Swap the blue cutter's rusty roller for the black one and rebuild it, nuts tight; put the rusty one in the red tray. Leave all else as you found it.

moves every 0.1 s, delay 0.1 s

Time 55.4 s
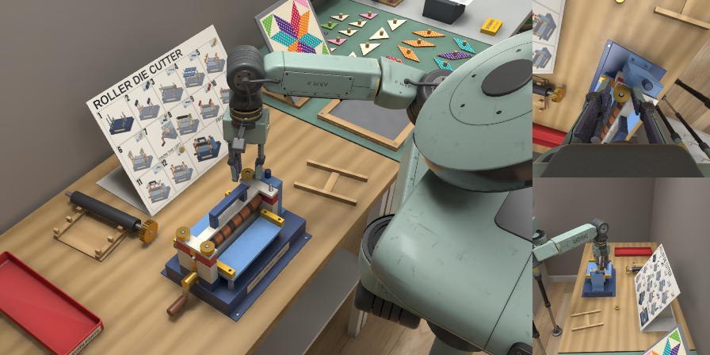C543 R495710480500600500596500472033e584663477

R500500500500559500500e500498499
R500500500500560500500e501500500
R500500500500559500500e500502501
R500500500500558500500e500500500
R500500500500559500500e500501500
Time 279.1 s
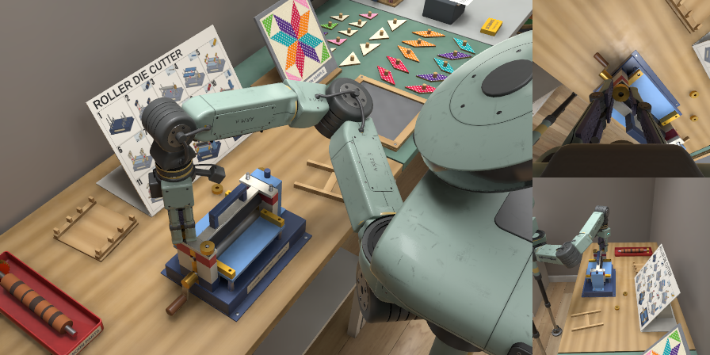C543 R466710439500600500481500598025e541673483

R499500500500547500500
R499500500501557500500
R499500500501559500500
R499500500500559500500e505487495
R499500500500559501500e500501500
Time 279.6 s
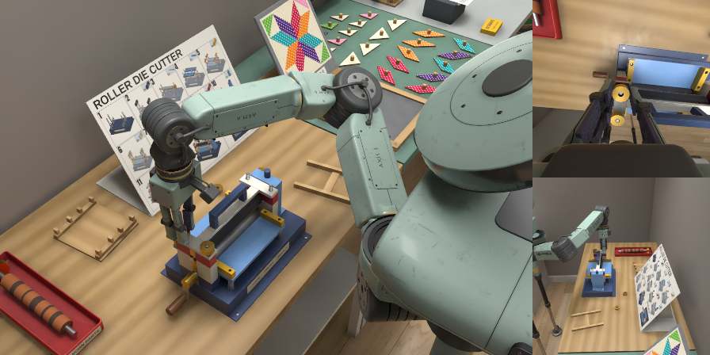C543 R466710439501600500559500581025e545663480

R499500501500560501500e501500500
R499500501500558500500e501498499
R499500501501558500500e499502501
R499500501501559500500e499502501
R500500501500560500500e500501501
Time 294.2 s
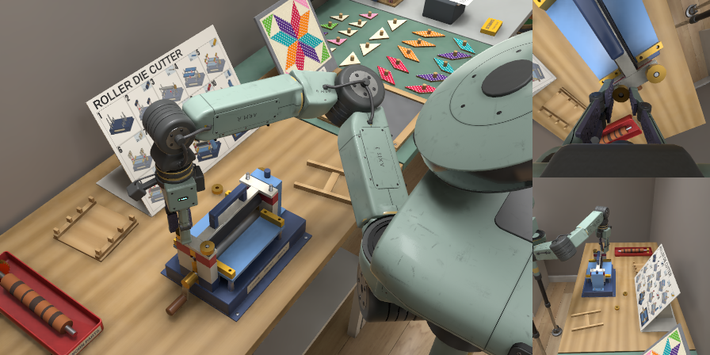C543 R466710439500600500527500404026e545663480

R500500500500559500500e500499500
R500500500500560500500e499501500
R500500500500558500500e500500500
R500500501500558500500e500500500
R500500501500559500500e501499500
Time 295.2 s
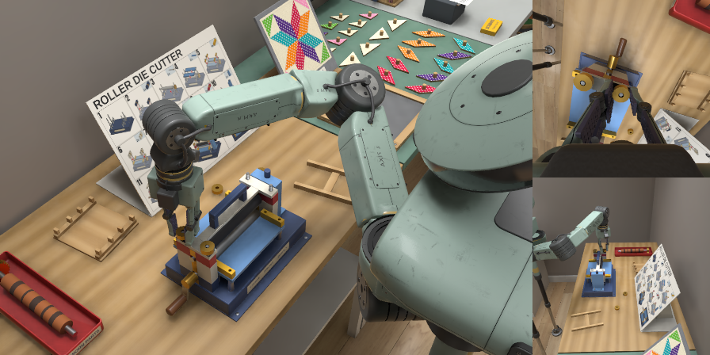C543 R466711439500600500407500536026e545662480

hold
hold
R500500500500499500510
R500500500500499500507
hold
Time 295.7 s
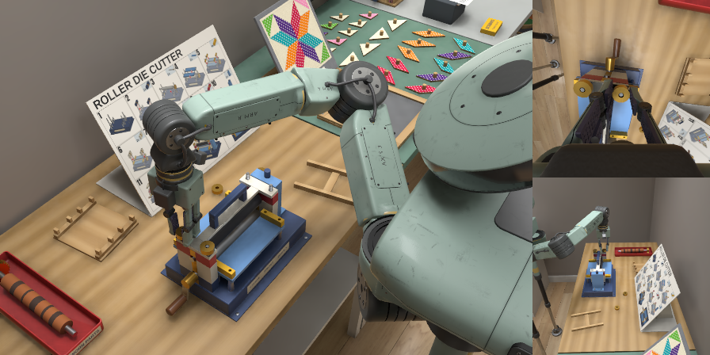C543 R466711439500600500411500546028e546660479

hold
R500500500500496500500
R500500500500476500500e495514506
R500500500500453500500
R500501500500443500500
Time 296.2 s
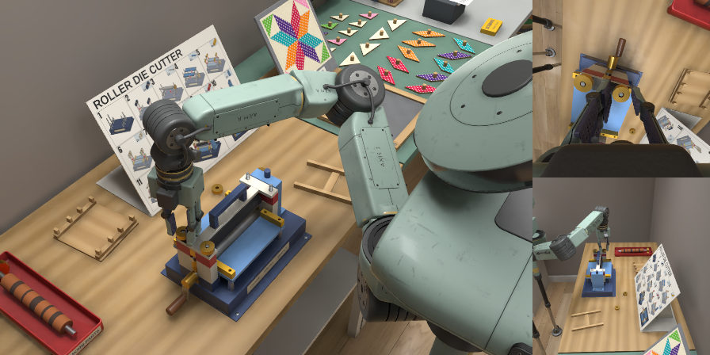C543 R466710439500600500402500521033e545663480

R500500500500442500500
R500500500501442500500e495510503
R500500500501440500500e497504501
R500500500500440500500e499501500
R500500500500441500500e501498499
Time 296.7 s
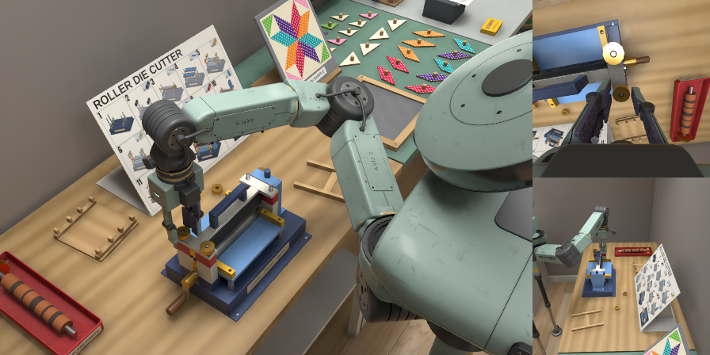C543 R466710439500600500438500421033e541672483

R500500500500442500500e499501500
R500500500500441500500e500499500
R500500500500441500500e499501500
R501500500500441500500e499499499
R500500500500441500500e500498499
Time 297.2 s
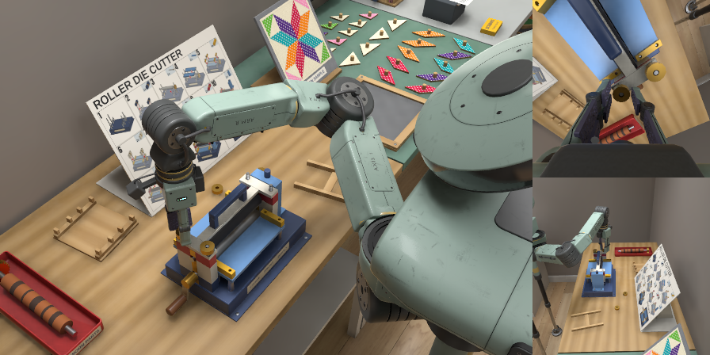C543 R466711439500600500543500410033e541672483

R500500500500441500500e500500500
R500500500500442500500e500499500
R500500500500441500500e499502501
R500500500500442500500e500500500
R500501500500442500500e500501500
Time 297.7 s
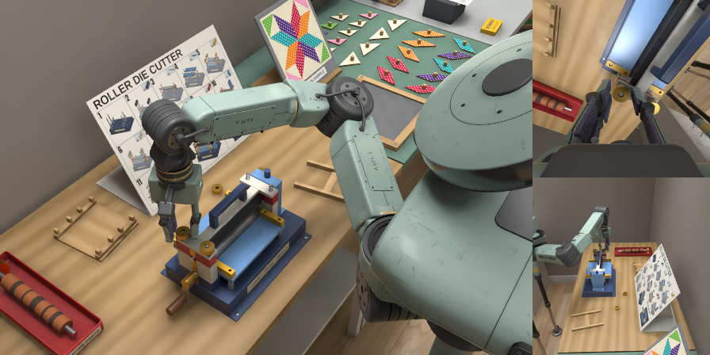C543 R466711439500600500600500500033e541672483

R500500500500441500500e500498499
R500500500500441500500e501497499
R500500500500441500500e499501500
R500500500500441500500e500499500
R500500500500441500500e498504501
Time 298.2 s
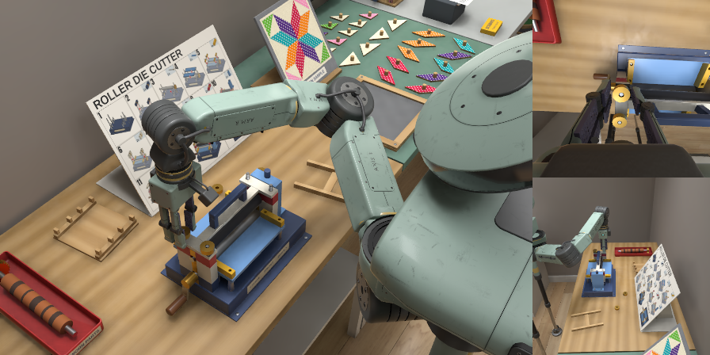C543 R466711439500600500544500590033e541672483

R500500500500445500500
R500500500500465500500
hold
hold
R500500500500500500500
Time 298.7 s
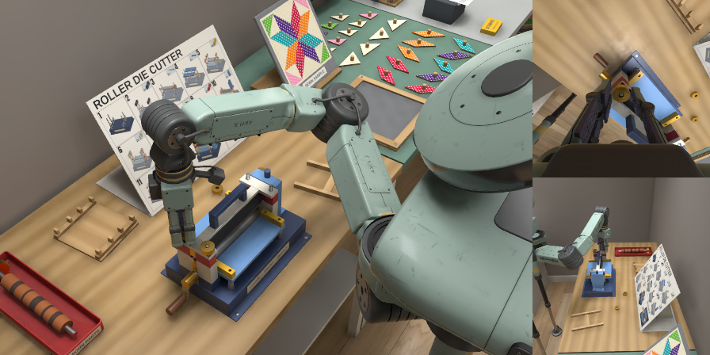C543 R466710439500600500481500598033e539676484

hold
R500500500500500500489
R500500500
hold
hold
hold
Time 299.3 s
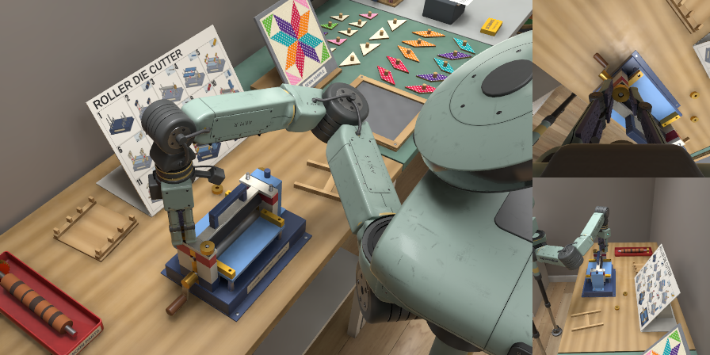C543 R466711439500600500481500598026e539676484

hold
R500500500500504500500
R500500500500525500500
R500500500500547500500
R500500500500557500500e511474493
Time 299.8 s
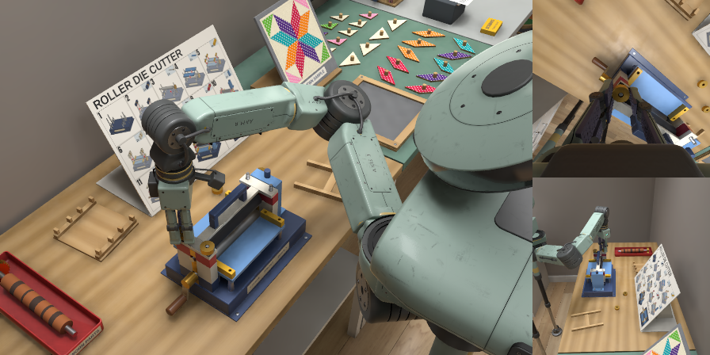C543 R466711439500600500507500600026e540674483

R500500500500559500500
R500500500500560500500e508480493
R500500500500559500500e504490496
R500500500500558500500e500498499
R499500500501559500500e499499500
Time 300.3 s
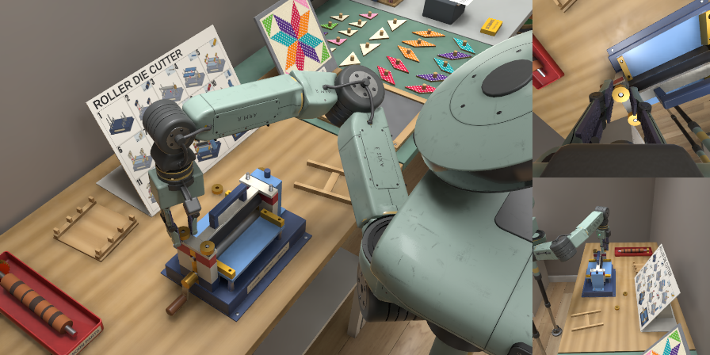C543 R466711439500600500593500537026e545663480

R499500500500559500500e500500500
R499500500500559500500e500501500
R499500500500559500500e500499499
R500500500500559500500e500500500
R500500501500559500500e499500500
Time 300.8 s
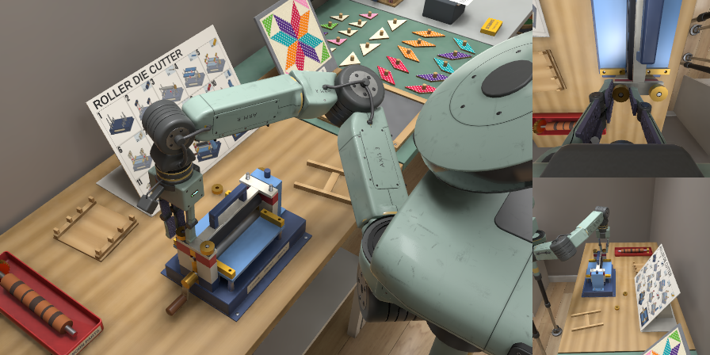C543 R466711439500600500574500432026e545663480

R500500501500558500500e500498499
R500500501500558500500e499502501
R500500501500560500500e500500500
R500500501500558500500e501498499
R500500501500560500500e498502500
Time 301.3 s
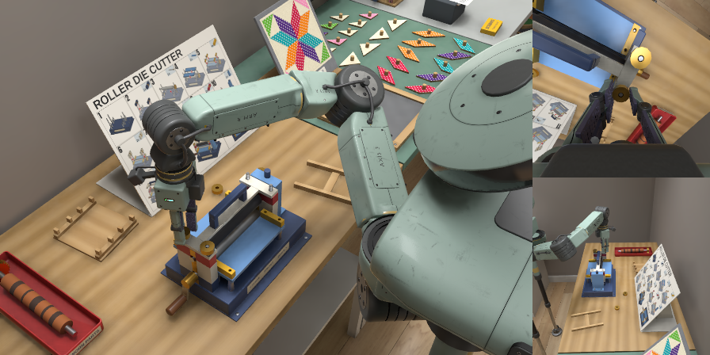C543 R466711439500600500472500404026e545663480

R500500501500559500500e500499499
R500500500500559500500e500498499
R500500500501559500500e498503501
R500500500500559500500e500498499
R501500500500558500500e501499500
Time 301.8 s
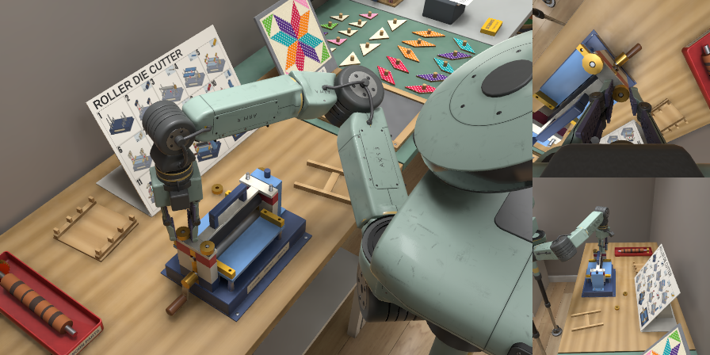C543 R466711439500600500401500484026e545664480

R501500500500555500500
R501500500500534500500e503492497
hold
R500500500500502500500
hold
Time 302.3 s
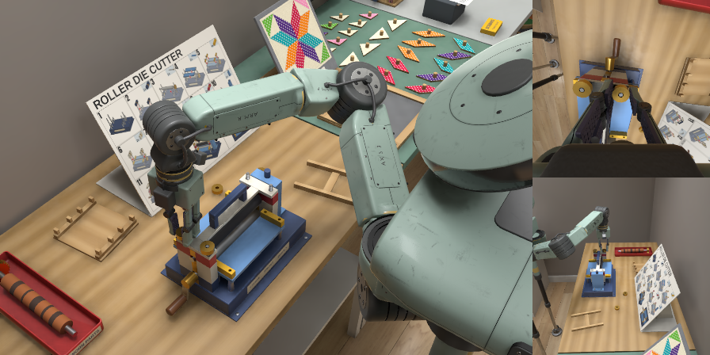C543 R466711439500600500411500546026e546661479

hold
R500500500500499500510
R500500500500499500507
hold
hold
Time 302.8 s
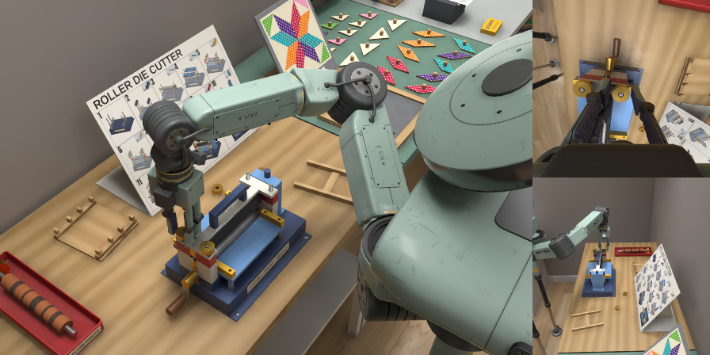C543 R466711439500600500411500546033e546661479

R500500500500496500500
R500500500500476500500
R500500500500454500500
R500501500500444499500
R500500500500441499500
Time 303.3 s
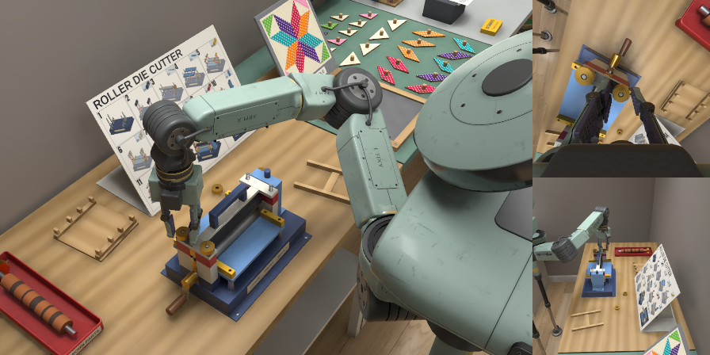C543 R466711439500600500400500501033e544665481

R500500500500441500500e495514504
R500500500500442500500e499504501
R500500500500442500500e500500500
R500500500500442500500e501499500
R500501500500442500500e500502501
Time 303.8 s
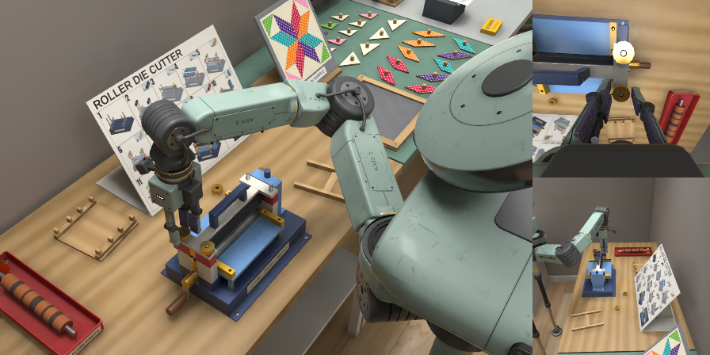C543 R466711439500600500456500410033e541672483

R500500500500442500500e501499500
R500500500500442500500e500500500
R500500500500441500500e501499500
R500500500500441500500e501499500
R500500500500441500500e500501500
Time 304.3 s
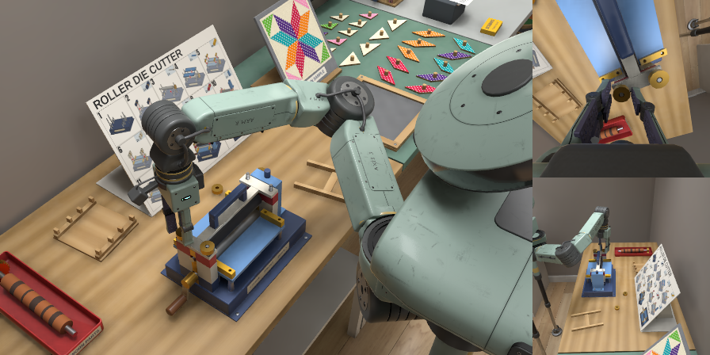C543 R466711439500600500561500420033e542671483

R500500500500442500500e500498499
R500500500500442500500e499503501
R500500500500442500500e500502501
R500500500500445500500e499503501
R500500500500467500500
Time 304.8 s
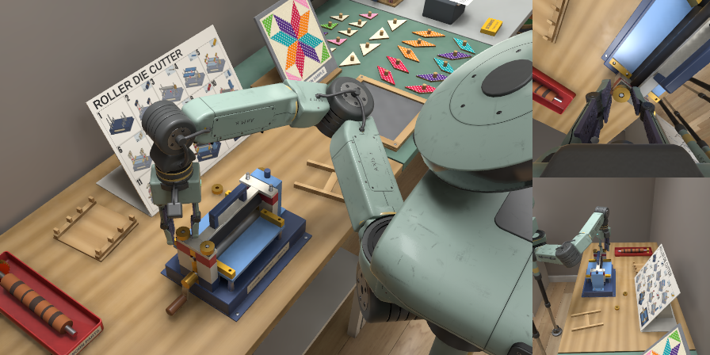C543 R466711439500600500598500518033e541672483

R500500500500488500500
hold
hold
R500500500500501500479
hold
hold
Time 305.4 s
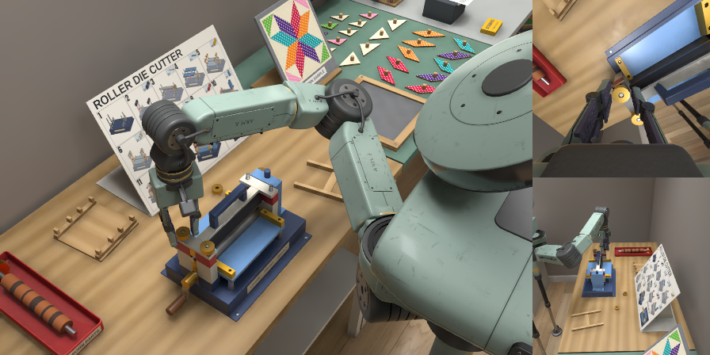C543 R466711439500600500593500537033e541673483

hold
hold
hold
hold
hold
hold
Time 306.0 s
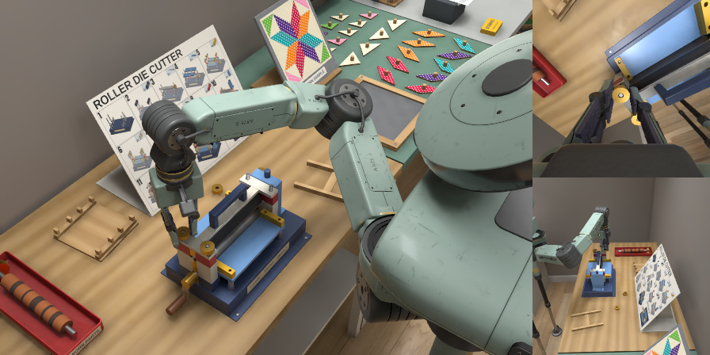C543 R466711439500600500593500537026e541673483

hold
R500500499500504500500
R500500499500524500500
R500500499500546500500
R500500499500556500500
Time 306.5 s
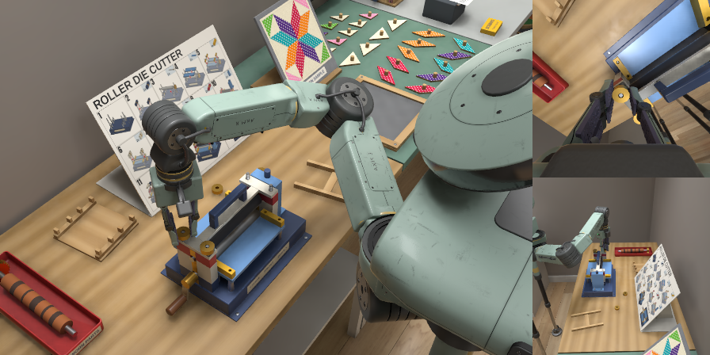C543 R466711439500600500598500522025e542671483

R499500499500559500500
R499500499500558500500e504488495
R499500500500558500500e499503501
R499500500500559500500e500500500
R499500500500560500500e500498499
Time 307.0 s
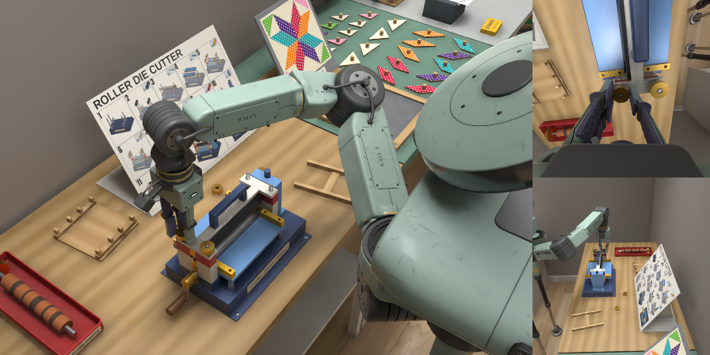C543 R466711439500600500565500424025e545664480

R499500500500560500500e498503501
R499500500500559500500e500499500
R499500500500559500500e500500500
R499500500500559500500e500504502
R499500501500558500500e500499500
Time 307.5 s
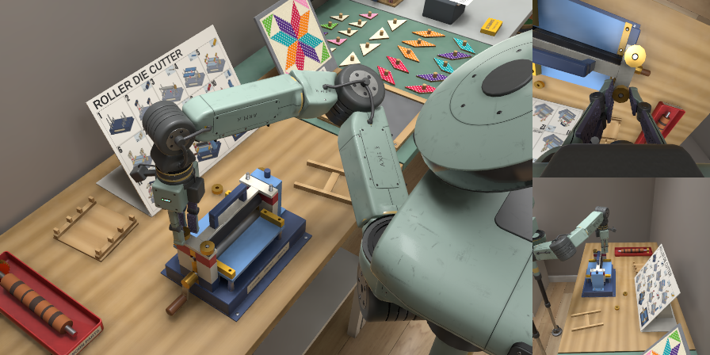C543 R466711439500600500459500409025e545663480

R500500501500558500500e500500500
R500500501501559500500e499503501
R500500501501557500500e500500500
R500500501500550500500e502494498
R500500501500540500500e500500500
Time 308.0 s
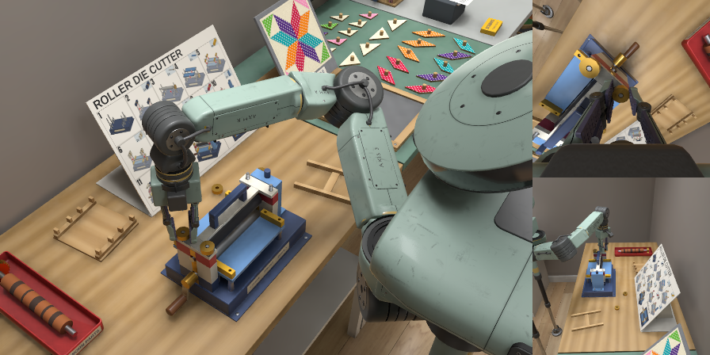C543 R466711439500600500400500495025e545664480

R500500500500530500500e499502501
R501500500500523500500
R501500500500513500500
hold
R501500500500502499500
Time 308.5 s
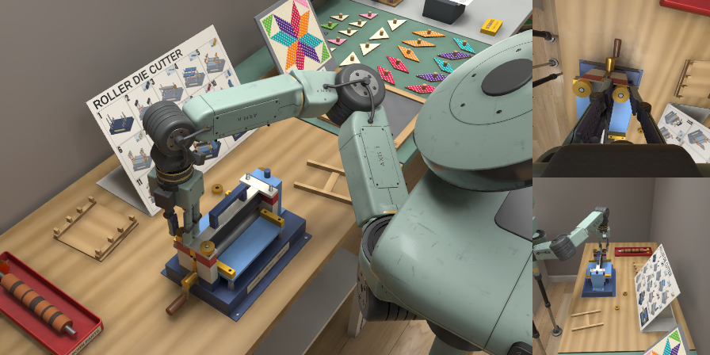C543 R465711439499600500411500545025e545662480

hold
R501500500500501500510
R501500500500501500508
hold
hold
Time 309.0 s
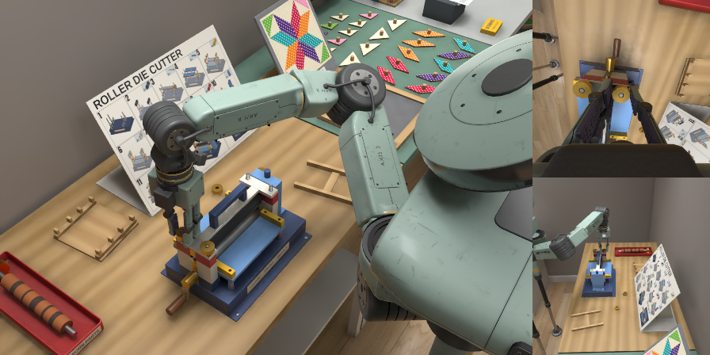C543 R466711439500600500411500546030e545662480

R500499500
R500491500
R500481502500497500500
R502473511500484500500
R504471523500471500500e502509504
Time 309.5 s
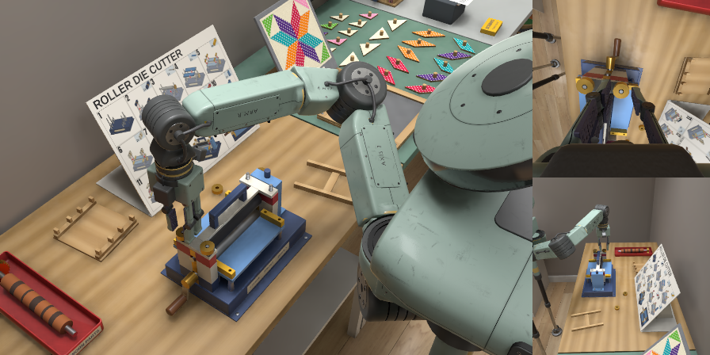C543 R466707439500600500411500545033e546660479

R506483539500462500500e506522510
R508498552500457500500e512526512
R509510558500454500500e521513507
R509517558501454500500e524505503
R509522554501455500500e521505502
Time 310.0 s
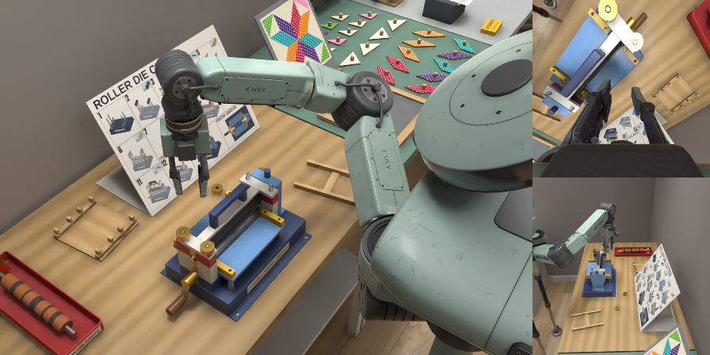C543 R469701462500600499403499475033e552669483

R509526554501454500500e517512504
R508530552501455500500e514513504
R508533551501454500500e510517505
R508537548501454500500e509522506
R507541544501454500500e508517504
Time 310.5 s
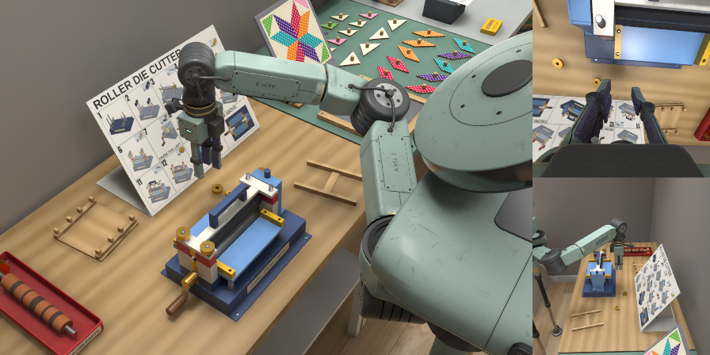C543 R473715490500600499455499410033e560675486

R506544537501456501500e507515503
R505545530501459501500e506523504
R503538518501469500500
R501526507500481500500
R500513501500491500500
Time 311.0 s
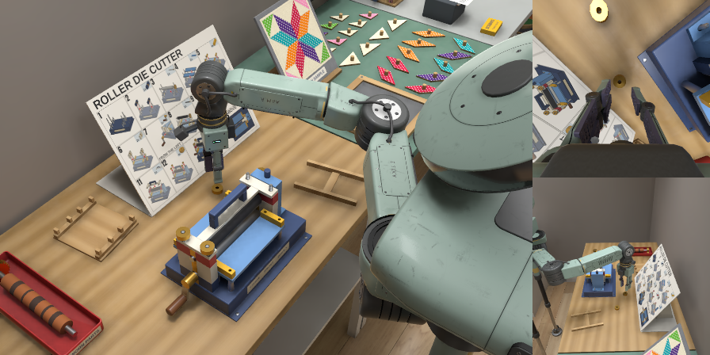C543 R475738509500600500530499405033e563686488

hold
hold
hold
R499505500501500500508
R499510500
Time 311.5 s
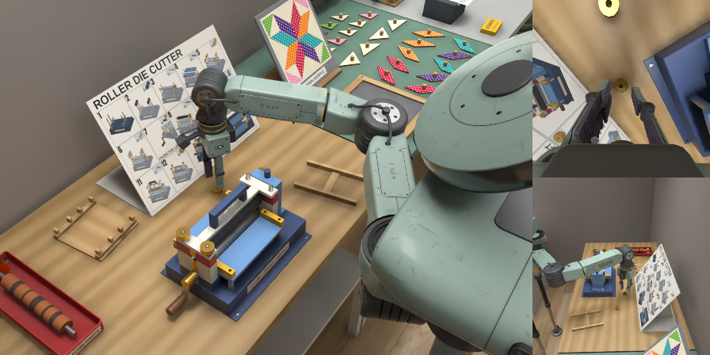C543 R475741509500600500538499407033e563688488

R499514499
R500515500
R500514500
R500511500
R500506500
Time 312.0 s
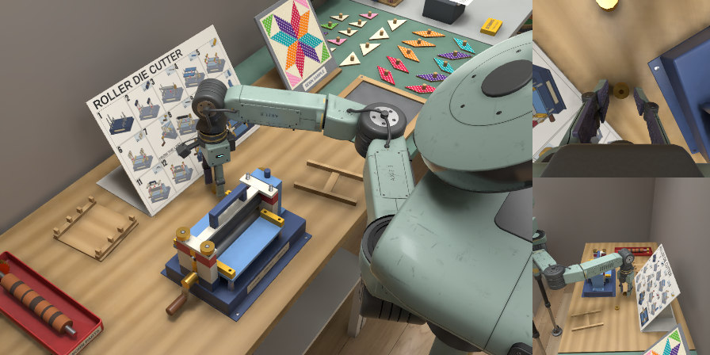C543 R475748509500600500538500407041e563691489

R500502500
hold
hold
R500500500500500501480
hold
hold
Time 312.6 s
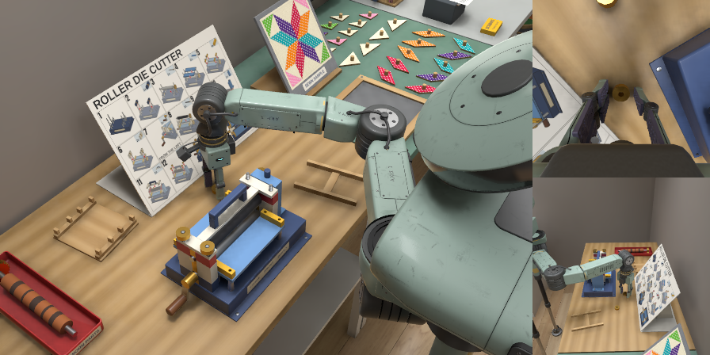C543 R475750509500600500538500407041e563692489

hold
hold
hold
R500495500500499499500
R500487500500496499500
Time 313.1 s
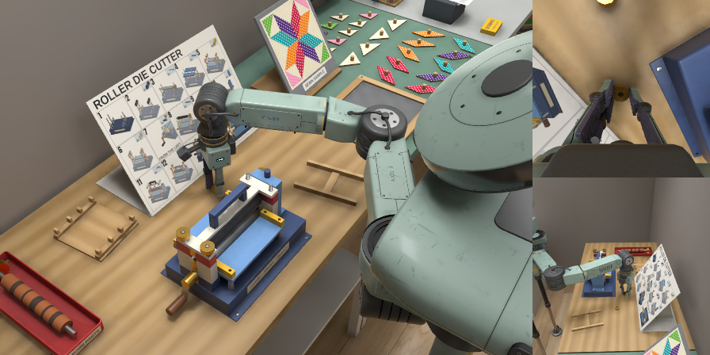C543 R475750509499600500538500407025e563692489

R502476496500483500500
R506466490499465500500
R510462486500453500500
R512461483500449500500
R513462481499448499500e513478494
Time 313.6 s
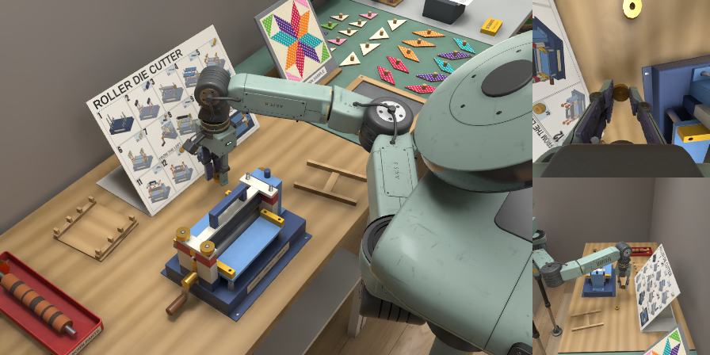C543 R478736505500600500576501435025e566686488

R514464479499449499500e513476493
R515464478500448499500e513477492
R516465477500448499500e514477491
R516466476499449499500e513485493
R517467474499449500500e514483491
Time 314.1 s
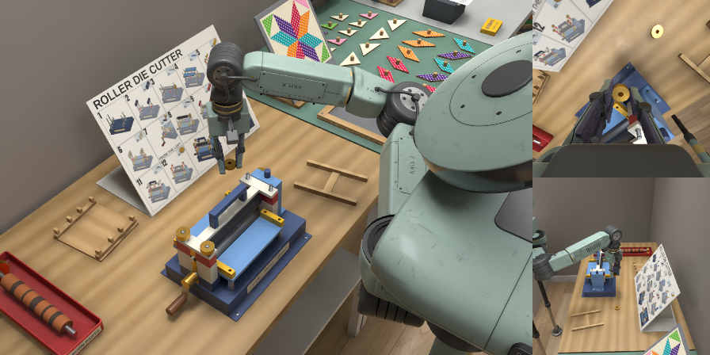C543 R486715494500600501596500527025e574674484

R517473474499451499500e515485491
R516481475499456499500e511496496
R512493481499467499500
R506507491499481500500
R502512497499490500500
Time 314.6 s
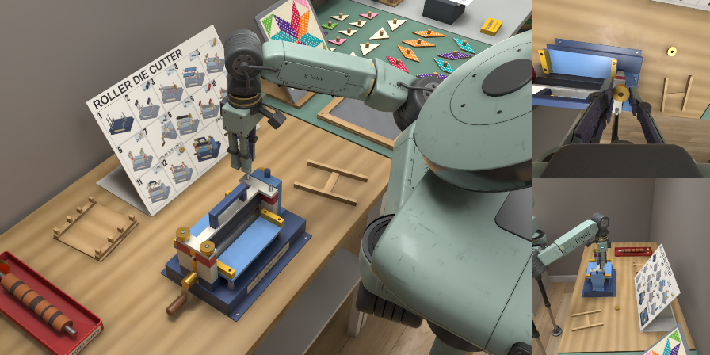C543 R495703481500600500544500590025e580670481

R500507500500496500500
hold
hold
hold
R500501500
R501502501
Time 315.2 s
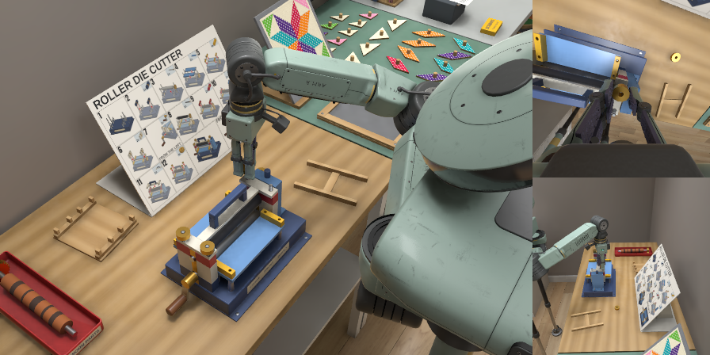C543 R495706480500600500535500594025e581673482

R501504501
R500505500
R500505500
R500504500
R500504500
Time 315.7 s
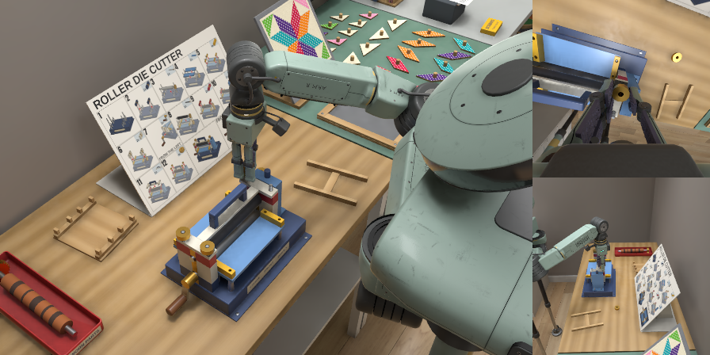C543 R495708480500600500535500594025e582674482

R500505500
hold
R500500500
hold
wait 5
R500500500500504500500
